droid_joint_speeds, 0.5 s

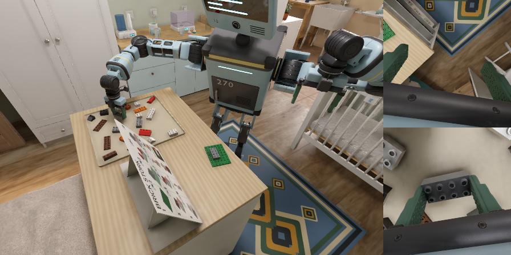R joints 131 79 -123 89 94 -73 6, 444 -558 880, 0 0 -100, -4 100 0, 63. L joints 150 70 -86 120 -59 115 -123, 338 339 1185, 0 0 -100, 0 100 0, 110. Torso joints 431. Base. Camera 1048 201 1583, -67 -32 -67, -45 89 2

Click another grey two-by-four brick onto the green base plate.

[0.03, -0.07, 0.17, 0.49, -0.06, -0.17, 0.86, 0.52, 0.00, 0.00, 0.00, 0.00, 0.00, 0.00, 0.00, 0.00, 0.000, 0.000, 0.000, 0.000]
